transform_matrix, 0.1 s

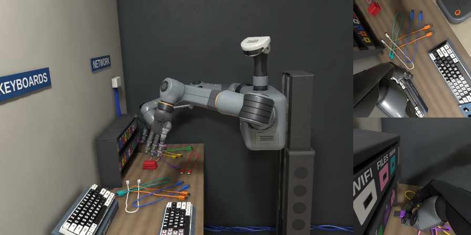R 652 -258 109, 45 -13 -88, -24 -97 2, 0, tips 23 35 125, 25 61 125, 6 44 75, -13 40 67. L 471 362 290, 14 79 -60, -35 61 71, 96, tips 17 13 122, 29 -106 123, 6 -107 125, -18 -107 121. Base. Camera 292 1435 674, 10 -96 -25, -99 -9 -5
right matrix: 0.859 -0.236 0.454 0.652 -0.199 -0.972 -0.127 -0.258 0.471 0.019 -0.882 0.109; gripper: 0.000; thumb: 0.023 0.035 0.125; index: 0.025 0.061 0.125; middle: 0.006 0.044 0.075; ring: -0.013 0.040 0.067
left matrix: -0.924 -0.355 0.142 0.471 -0.113 0.607 0.786 0.362 -0.365 0.711 -0.601 0.290; gripper: 0.096; thumb: 0.017 0.013 0.122; index: 0.029 -0.106 0.123; middle: 0.006 -0.107 0.125; ring: -0.018 -0.107 0.121
base: 0.000 0.000 0.000

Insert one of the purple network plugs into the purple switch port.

right matrix: 0.826 -0.312 0.470 0.656 -0.257 -0.950 -0.179 -0.255 0.502 0.027 -0.864 0.108; thumb: 0.025 0.062 0.115; index: 0.022 0.041 0.116; ring: -0.013 0.041 0.067
